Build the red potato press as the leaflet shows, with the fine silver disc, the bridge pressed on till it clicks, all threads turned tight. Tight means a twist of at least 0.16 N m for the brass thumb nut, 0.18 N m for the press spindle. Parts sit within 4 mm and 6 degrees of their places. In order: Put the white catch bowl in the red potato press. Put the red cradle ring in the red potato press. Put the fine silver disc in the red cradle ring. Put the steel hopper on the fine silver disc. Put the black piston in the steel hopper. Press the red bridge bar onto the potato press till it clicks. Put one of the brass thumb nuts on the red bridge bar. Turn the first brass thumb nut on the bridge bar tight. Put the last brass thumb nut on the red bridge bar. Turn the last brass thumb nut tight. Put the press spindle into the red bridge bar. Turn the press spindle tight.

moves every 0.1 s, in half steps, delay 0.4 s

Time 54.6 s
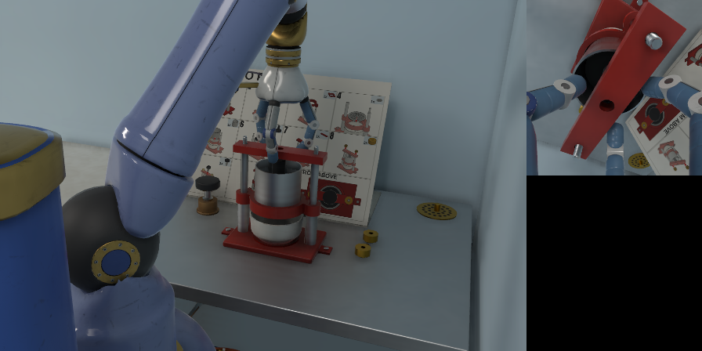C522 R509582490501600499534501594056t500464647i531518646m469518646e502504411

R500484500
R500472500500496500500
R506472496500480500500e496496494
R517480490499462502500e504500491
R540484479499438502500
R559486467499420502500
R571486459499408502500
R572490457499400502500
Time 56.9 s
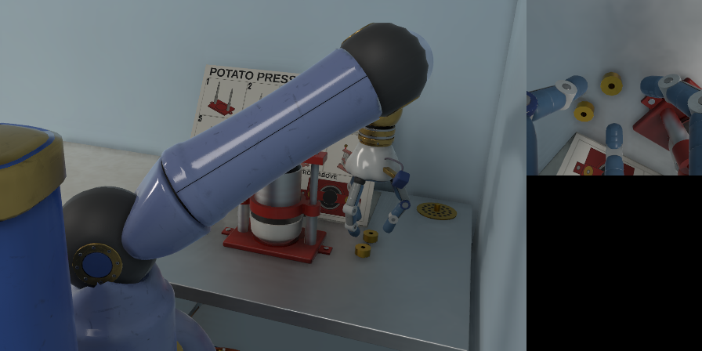C522 R549612476499600499402499520056t500464647i531518646m469518646e532530399

R497534512t500506500i496498501m504498501
R497542512i496498500m504498500
R499538508t500506500i495497500m505497500
R499532502501502498500t500501499i498499499m502498499
R498524499t500508497i489494496m511493496
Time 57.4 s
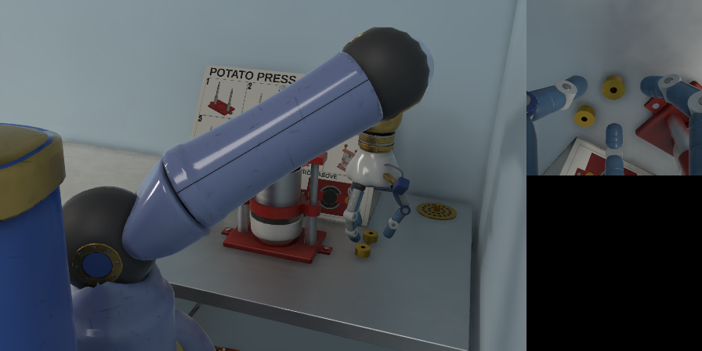C522 R549615476500600500402500520054t500465647i530518647m469518647e533532400

R498512499t500502500i498499500m502499500
R500504500t500506499i493496498m507496498
Rt500512496i486492494m514492494
Rt500498501i502501501m498501501
Rt500496502i504502503m496503503
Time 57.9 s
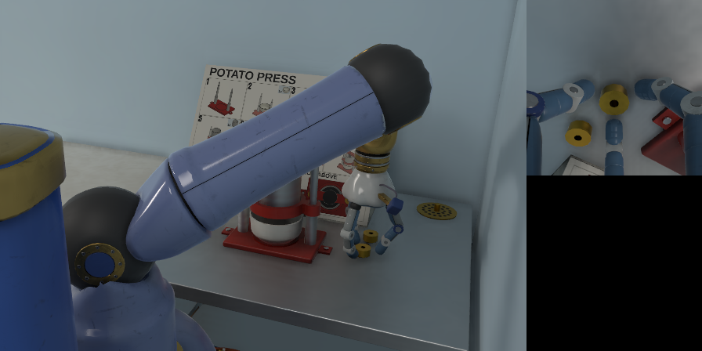C522 R548623478500600500402500521036t500474645i522513645m478513645e534535402

R500498500t500502500i497499500m503499500
R500498500t500511496i487492494m513492494
Rt500516493i480489489m520488489
R500498500t500499501i500500501m500500501
Rt500505499i493497498m506497498
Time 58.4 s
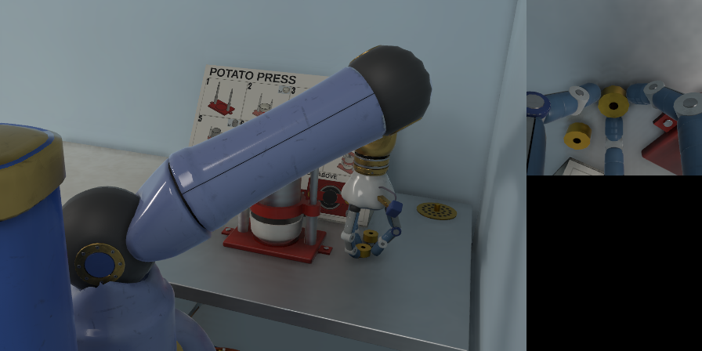C522 R548623478500600500402500521033t500475646i521512646m479512646e534535402

R500494500t500511495i486492493m513492493
R497472501t500514493i482490490m517490490
R497442503500498500500t500513494
R490410513500488500500
R482388520499476502500i484491491
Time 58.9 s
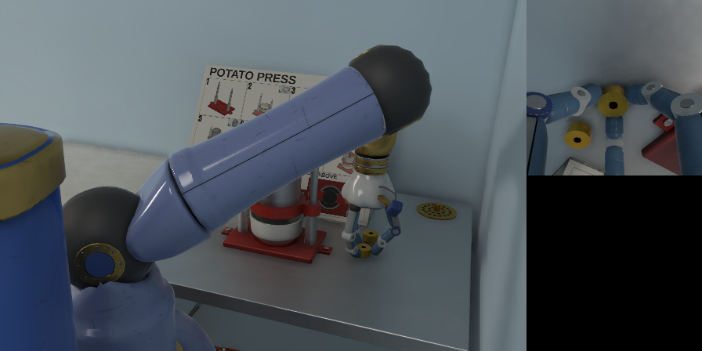C522 R548623478500600500402500521024t500479646i517510645m483510645e534535402

R474376528499458502500
R472372529500444500500
R466372527500436500500
R458378521497432501500
R444402508497432501500e473470512
